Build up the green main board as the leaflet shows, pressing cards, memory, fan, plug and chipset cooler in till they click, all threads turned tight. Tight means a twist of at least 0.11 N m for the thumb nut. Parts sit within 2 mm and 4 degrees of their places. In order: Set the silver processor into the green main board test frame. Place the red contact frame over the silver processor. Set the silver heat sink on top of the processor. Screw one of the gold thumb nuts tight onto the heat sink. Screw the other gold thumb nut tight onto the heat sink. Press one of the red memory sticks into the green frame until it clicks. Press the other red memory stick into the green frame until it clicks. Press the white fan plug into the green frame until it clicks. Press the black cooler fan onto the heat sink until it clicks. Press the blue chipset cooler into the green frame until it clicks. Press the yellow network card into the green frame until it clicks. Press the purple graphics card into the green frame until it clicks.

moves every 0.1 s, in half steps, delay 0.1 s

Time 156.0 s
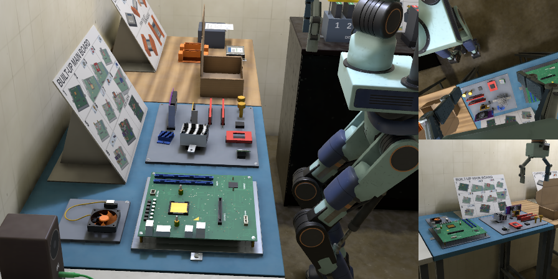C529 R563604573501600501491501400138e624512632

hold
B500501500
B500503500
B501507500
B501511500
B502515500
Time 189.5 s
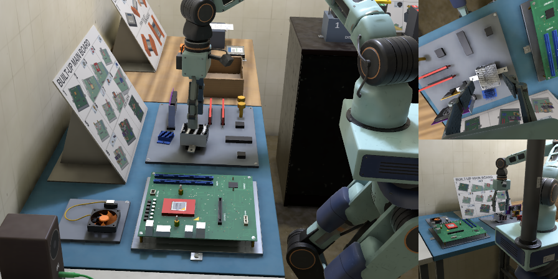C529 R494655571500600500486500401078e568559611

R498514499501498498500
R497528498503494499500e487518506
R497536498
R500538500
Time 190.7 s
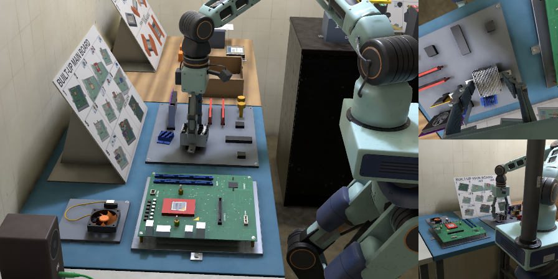C529 R494665571500600501489501401073e564564613

hold
hold
hold
R500500500499500502494
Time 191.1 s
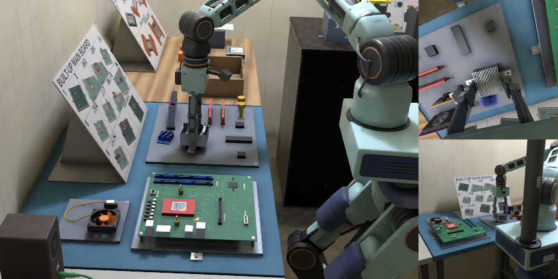C529 R494665571500600501489501401059e564564612

hold
hold
hold
hold
R499486497
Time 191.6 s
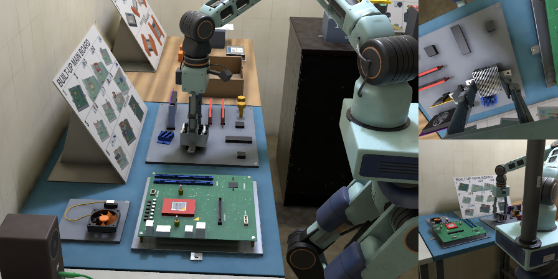C529 R494665571500600501489501401059e564564613

R498472492
R498456468
R496450440
R493454414501496498500
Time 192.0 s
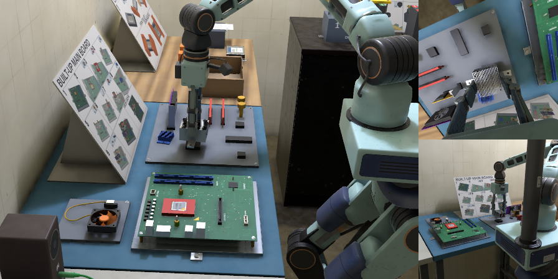C529 R493658567499600501489500401059e565561611

R491464402
R490472396498496499500e451490457
R492478395e449496456
R492482393497496501500e448496451
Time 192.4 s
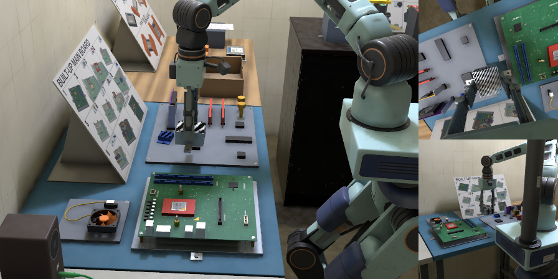C529 R491651545500600501492501400059e556557602

R492484393500494500500e448496443
R492488393e446500438
R492492393499496502500
R492494393497496501500
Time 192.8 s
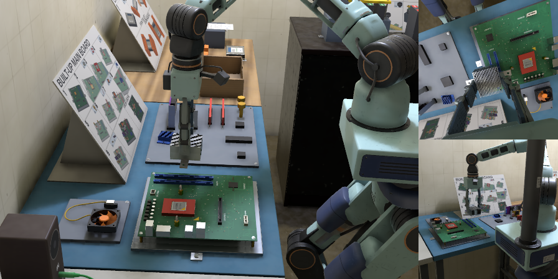C529 R489648522500600501494501400059e544556590

R491496394497496501500
R491502397
R493508403500496500500
R494514424
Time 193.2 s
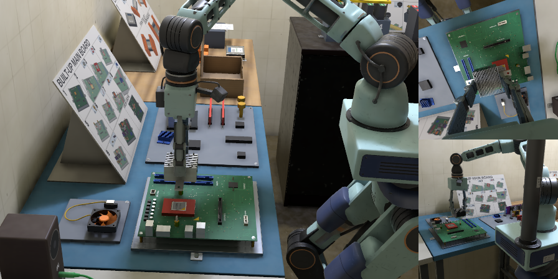C529 R488648499500600500497500400059e533557574

R495522446
R496526475e483520485
R500524493e490518501
R502514501
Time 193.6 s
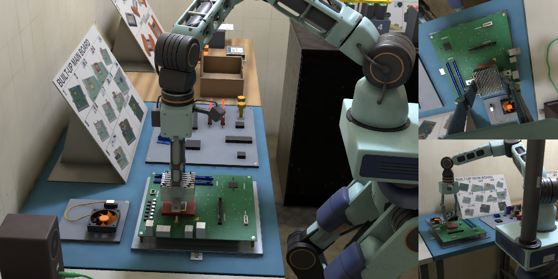C529 R487654490500600500498500400059e527562564

hold
hold
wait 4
R500502500
R500504500
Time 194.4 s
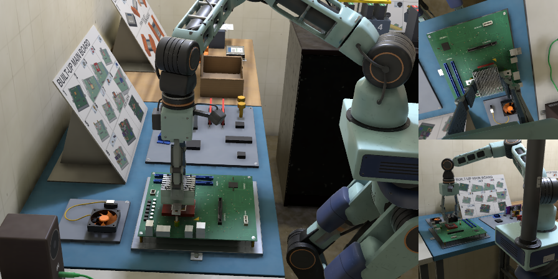C529 R487655490500600500498500400059e527562564

R501506498
R503506499
R502508501
R499506502
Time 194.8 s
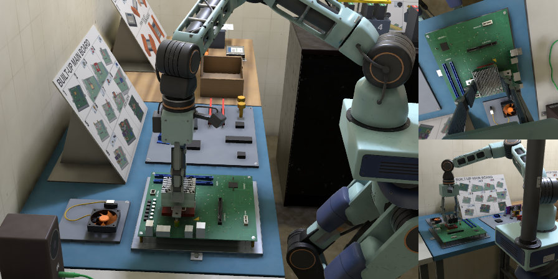C529 R487656490500600500498500400059e526563564

R500506500
R500506500
R500506500
R500506500
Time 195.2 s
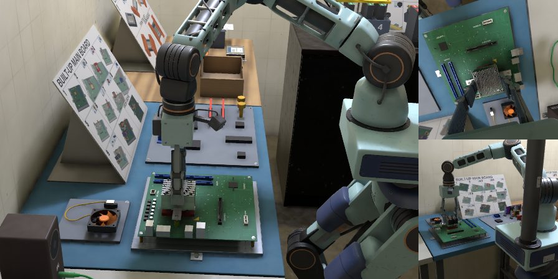C529 R487658490500600500498500400059e526564564

R500506500
R500506500
R500506500
R500506500
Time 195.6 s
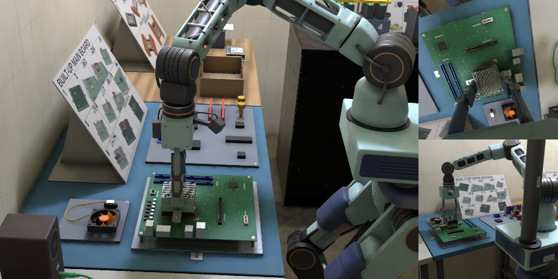C529 R487659490500600500498500400059e526564564

R500504500
R500498500500500500500
hold
hold
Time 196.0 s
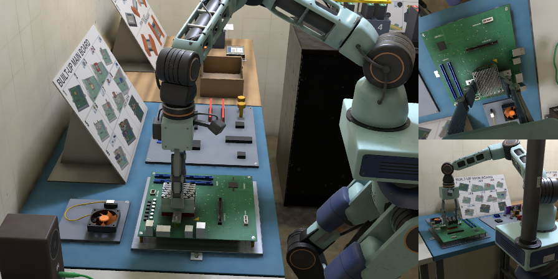C529 R487660490500600501498501400059e525564564

hold
hold
hold
R500500500500500500513
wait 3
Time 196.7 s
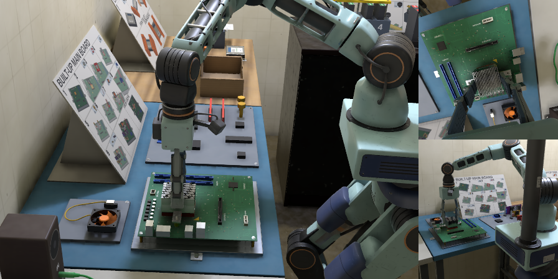C529 R487660490500600501498501400072e525564564

hold
hold
R500478500
R502456504497500501468
R507446523497498501500
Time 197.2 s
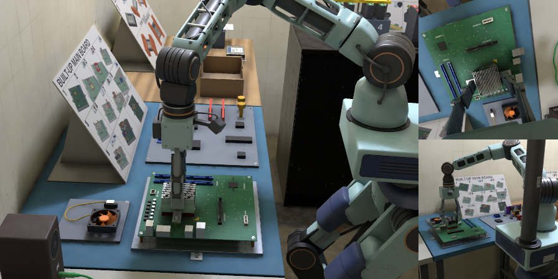C529 R487656490500600500498500400072e527562565

R514450550500494500500
R522456576501484498500
R529466592500474500500
R530476599500468500500e556490587
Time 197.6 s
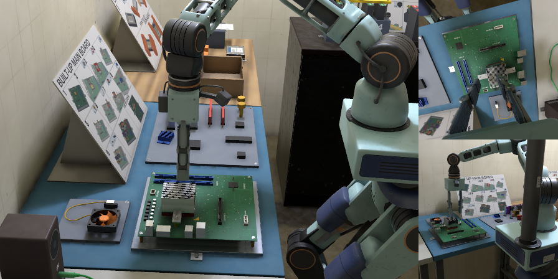C529 R490647499500600500504500400040e533557573

R531482597501464498500e555500584
R530488595501462498500e555504577
R530490595501462498500e560506575
R532492596501462498500e563510570
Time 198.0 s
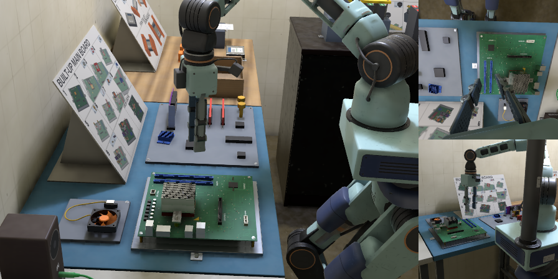C529 R497643520499600500530500405040e546555592

R532494596501462498500e567514568
R530496595500462500500e567518563
R529498596502462501500e569522560
R529500596502462501500e571526556
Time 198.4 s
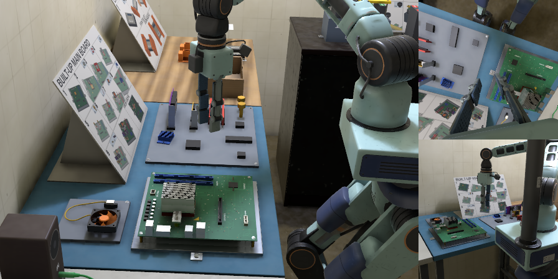C529 R504641544499600499559500419040e565560610

R532502596501462498500e573528550
R530502595501462498500e572528543
R531502597503462499500e574530539
R531504597503462499500e577512527
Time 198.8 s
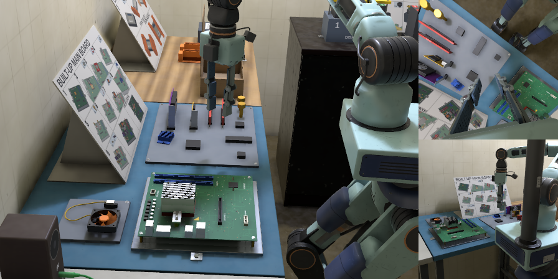C529 R510642562500600499577500436040e577565619

R530508595500462500500e579498516
R530508595500462500500e575504514
R530510595502462501500e570498507
R530514595503460499500e564502506
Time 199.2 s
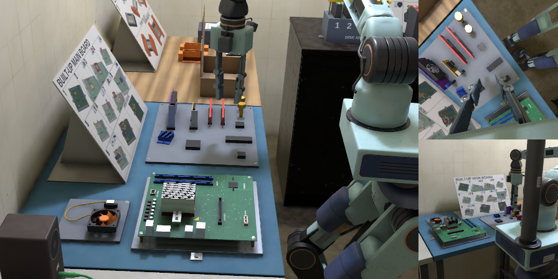C529 R517643582500600499592500460040e594567624

R530516595503462499500e559502502
R531520597502466501500e557500499
R531528597502470501500e551508500
R527538584502478501500e536502498
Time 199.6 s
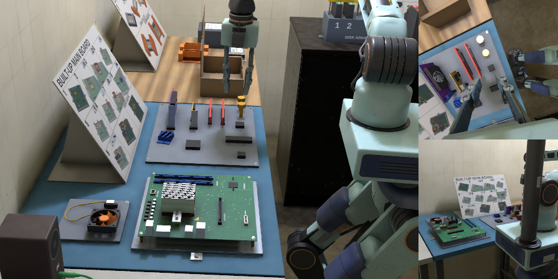C529 R524647606500600500599500489040e611569625

R521546566500486500500e523500497
R511540537e509506501
R505532512e500512504
R500518500
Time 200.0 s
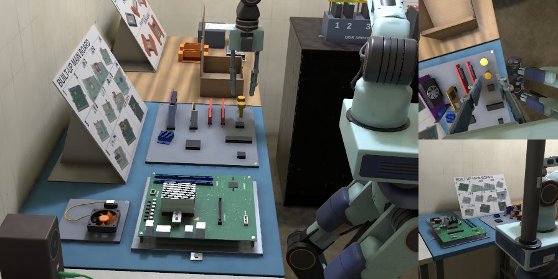C529 R528655618500600499600500498040e614570625

hold
hold
hold
hold
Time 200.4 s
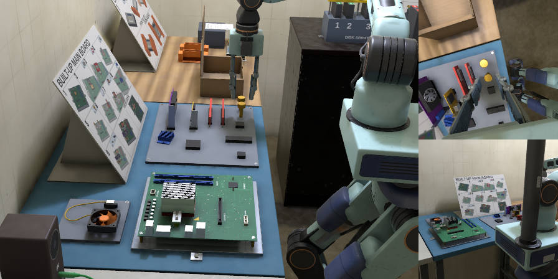C529 R528657618500600499600500498040e614571625

R499516497503500499500e490488497
R498530496e485480494
R499534497e488490497
R500526500
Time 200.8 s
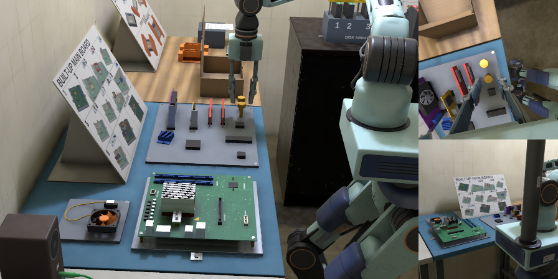C529 R528662617500600501600500498040e611568624

R500514500
hold
hold
R500498500500500500480
hold
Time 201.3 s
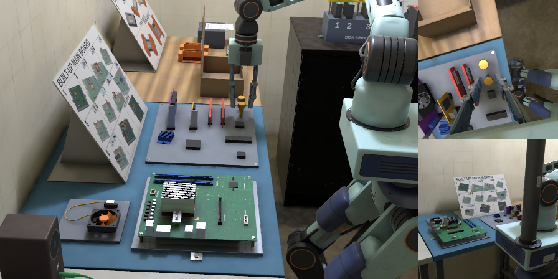C529 R528664617500600501600500498040e611569625

R500500500
hold
hold
hold
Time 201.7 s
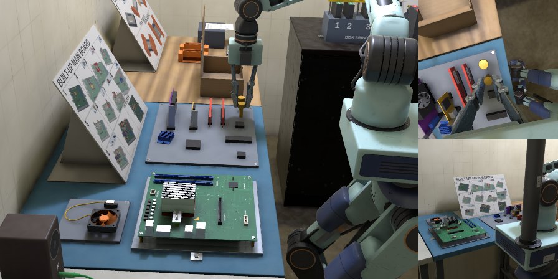C529 R528664617500600501600500498023e611569625

R500500500500500500496
hold
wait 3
R500486500
R499472497
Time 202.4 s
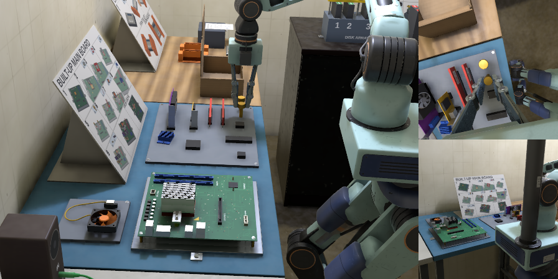C529 R528664617500600500600500498023e611568624

R493458480500498500500
R486450457500492500500
R479450429500482500500
R476460411500472500500
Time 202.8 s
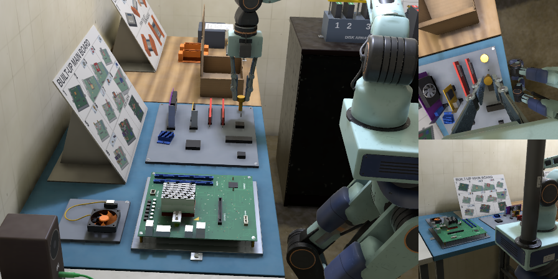C529 R526656613500600501600500501023e611564623

R473468405498462499500
R470472401498452499500e450496498
R470476401498448499500e443502499
R470480401499448502500e438502495
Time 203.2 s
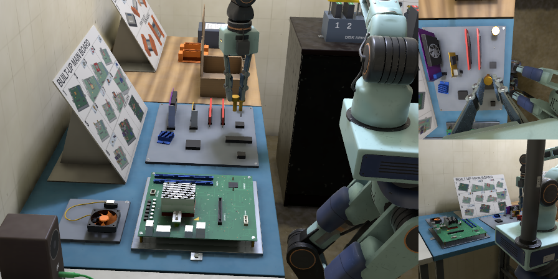C529 R520648592500600501596500528023e601560621

R470482398499448502500e431500491
R471484397498448499500e424502487
R471486397498448499500e420504483
R470486401497450501500e420504478
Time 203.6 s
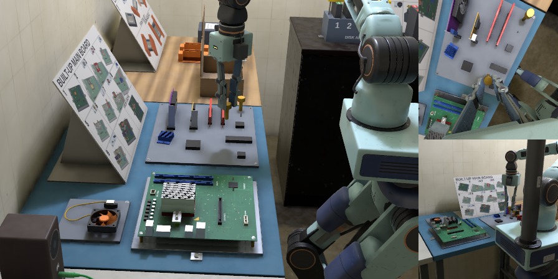C529 R514644570500600501578499563023e586560619

R471486399499448502500e417504472
R470490398499448502500e414506465
R470492398499448502500e413508458
R470492398498448499500e414510453
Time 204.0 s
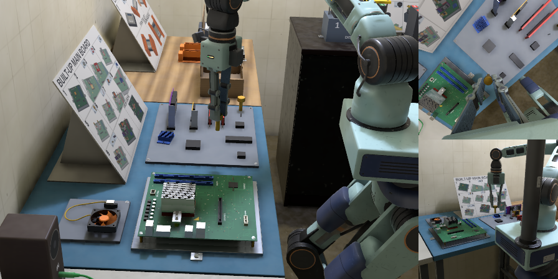C529 R507641546500600501544499590023e562561609

R472494398498448499500e415514447
R471494397499448502500e419514440
R470496398499448502500e422514435
R471496399499450502500e427516431
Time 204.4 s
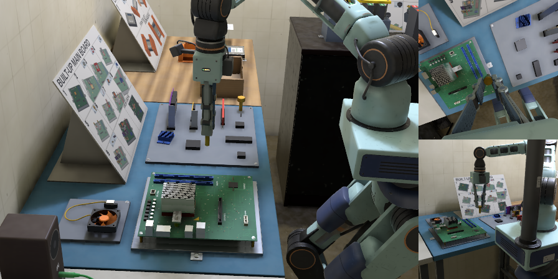C529 R500640524500600501506499600023e544564596

R471500397497448501500
R470502398499448502500
R470504398499450502500
R472506398499452502500
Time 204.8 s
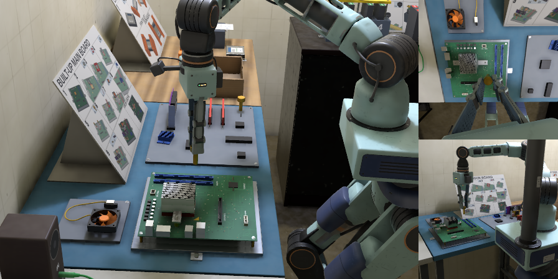C529 R495640504500600500472500596023e533567583

R472512402499460502500e453528414
R476512418497474501500e464528427
R488508458e482516464
R496502491499498502500
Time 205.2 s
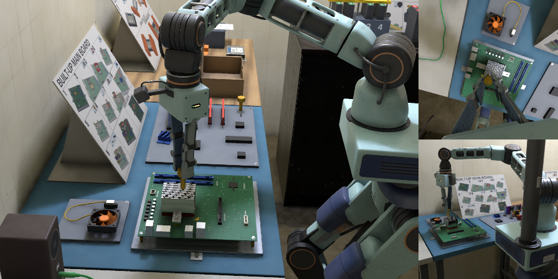C529 R489642483500600500445500584023e522572564

hold
hold
R498498499e505486499
Re507484497
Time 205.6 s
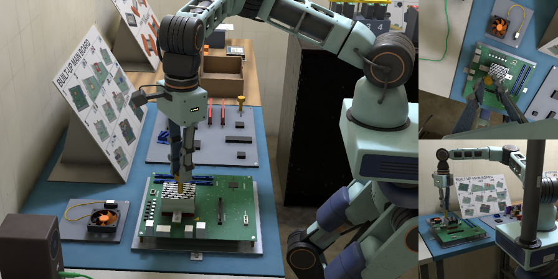C529 R488642482500600500444500583023e522571563

hold
hold
R499500502
hold
hold
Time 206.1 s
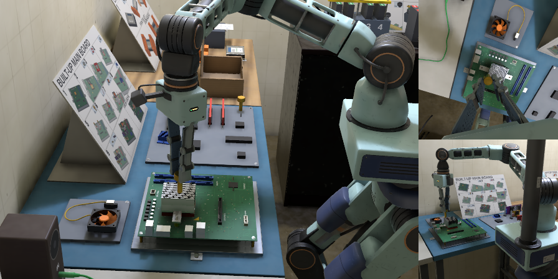C529 R488642482500600500445500583023e523570563

hold
hold
R501502498e497512505
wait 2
R500498500
